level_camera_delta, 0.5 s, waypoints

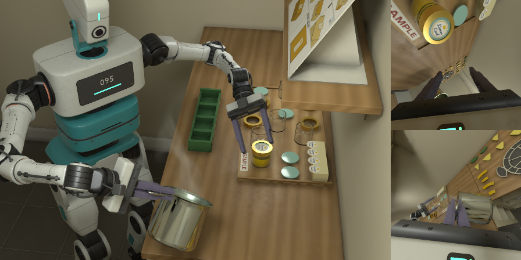R -82 1001 1017, 77 54 34, -35 80 -50, 6. L 188 1129 1370, 19 47 -86, 88 -48 -6, 86. Base. Camera 1290, -1 61 79, 100 1 0

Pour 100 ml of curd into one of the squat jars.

R499497501501500498494 L482504513501498518500 B500500500
